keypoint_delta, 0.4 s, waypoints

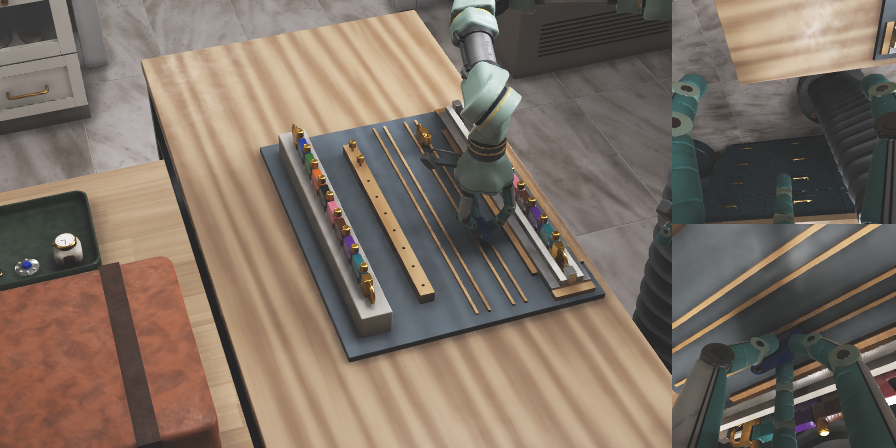R 218 1211 1329, 0 100 0, 68 0 73, 14, tips 0 -15 147, 11 6 147, -15 9 147. L 463 961 956, 0 100 0, -64 0 77, 142, tips 0 82 147, 71 -41 147, -71 -41 147. Base. Camera 2136, -1 67 74, 100 2 0

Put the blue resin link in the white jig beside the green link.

R500488500510499510490499489t500510496i493496495m511493495 L500500500499500499499501499 B500500500
